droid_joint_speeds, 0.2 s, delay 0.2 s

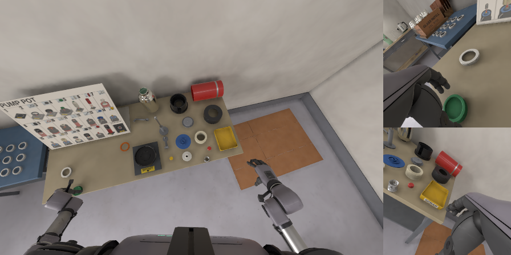R joints -53 35 131 7 -38 22, 230 -340 173, 0 0 -100, 99 15 0, 96, tips 15 -12 123, 26 105 124, 5 106 125, -16 106 122, -40 102 103. L joints -37 46 64 3 -35 112, 102 735 38, 0 0 -100, 0 -100 0, 70, tips 15 -4 124, 24 -89 126, 5 -89 125, -11 -40 66, -27 -38 59. Torso joints 558. Base. Camera 215 1 924, 35 1 -94, 2 -100 0

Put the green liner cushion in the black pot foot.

[0.00, -0.02, 0.00, 0.01, -0.01, -0.03, 0.00, 0.000, 0.000, 0.000, 0.000, 0.000, 0.000, 0.000, 0.000, 0.000, 0.000, 0.000, 0.000, 0.000, 0.000, 0.000, 0.14, -0.07, -0.19, -0.05, 0.09, -0.07, 0.28, 0.000, 0.000, 0.000, 0.000, 0.000, 0.000, 0.000, 0.000, 0.000, 0.000, 0.000, 0.000, 0.000, 0.000, 0.000, 0.000, 0.000, 0.000, 0.00]
